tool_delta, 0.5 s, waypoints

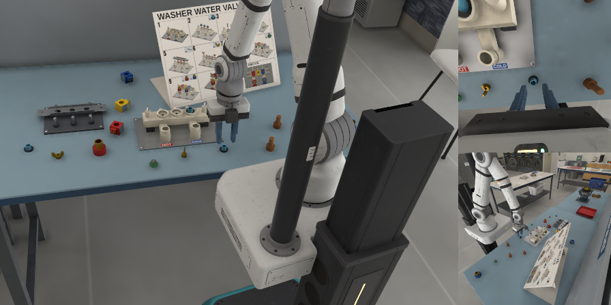R 64 847 1049, 3 100 -9, 96 0 26, 32. Base. Camera 893, 6 65 76, 100 -9 0

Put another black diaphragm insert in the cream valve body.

R503497524500500500500 B500500500
